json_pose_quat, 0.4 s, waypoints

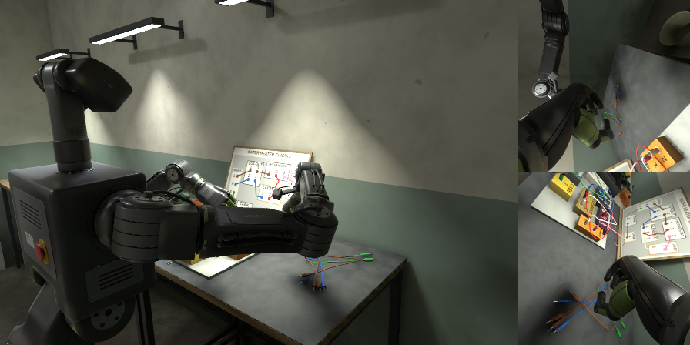R 602 -122 148, 13 -15 -98, 32 94 -10, 12, tips 18 28 107, 17 66 108, 6 43 74, -10 40 66, -21 39 59. L 466 39 193, 63 -12 -77, 18 98 -1, 12, tips 17 -28 106, 17 -66 108, 6 -44 74, -10 -41 66, -21 -39 59. Base. Camera -227 -735 564, 72 67 -21, 68 -74 -4
{"right": {"position": [0.602, -0.122, 0.148], "rotation": [0.078, 0.159, 0.982, -0.066], "gripper": 0.012, "thumb": [0.018, 0.028, 0.107], "index": [0.017, 0.066, 0.108], "middle": [0.006, 0.043, 0.074], "ring": [-0.010, 0.040, 0.066], "little": [-0.021, 0.039, 0.059]}, "left": {"position": [0.466, 0.039, 0.193], "rotation": [0.338, 0.083, 0.937, -0.035], "gripper": 0.012, "thumb": [0.017, -0.028, 0.106], "index": [0.017, -0.066, 0.108], "middle": [0.006, -0.044, 0.074], "ring": [-0.010, -0.041, 0.066], "little": [-0.021, -0.039, 0.059]}, "base": [0.000, 0.000, 0.000]}

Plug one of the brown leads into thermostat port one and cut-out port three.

{"right": {"position": [0.621, -0.156, 0.034], "rotation": [-0.019, 0.263, 0.961, -0.079], "index": [0.017, 0.067, 0.108]}, "left": {"position": [0.466, 0.041, 0.192], "rotation": [0.339, 0.084, 0.936, -0.036], "index": [0.017, -0.067, 0.107], "middle": [0.006, -0.043, 0.074], "ring": [-0.010, -0.040, 0.065], "little": [-0.022, -0.039, 0.059]}}
